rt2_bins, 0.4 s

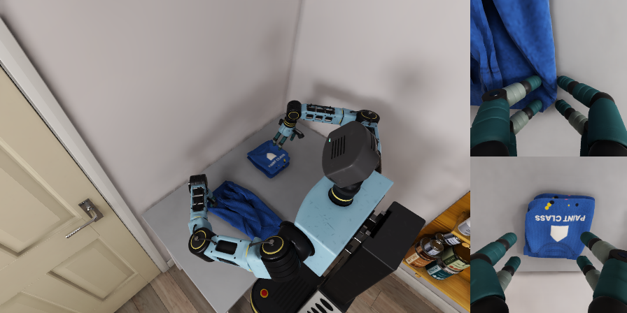R 478 -325 180, 11 1 -99, 0 100 1, 80, tips 18 -48 131, 19 48 131, -19 47 131, -19 -48 131. L 547 156 20, 1 -7 -100, -9 99 -7, 19, tips 18 18 131, 19 -17 131, -19 -17 131, -19 17 130. Base. Camera -25 480 1146, 48 -44 -76, -69 -72 -2

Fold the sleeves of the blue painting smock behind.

0 128 128 128 128 128 128 72 128 128 128 128 128 128 128 128 128 128 128 128 128 126 128 128 128 128 255 128 117 123 128 146 120 128 145 120 128 110 120 128 128 128
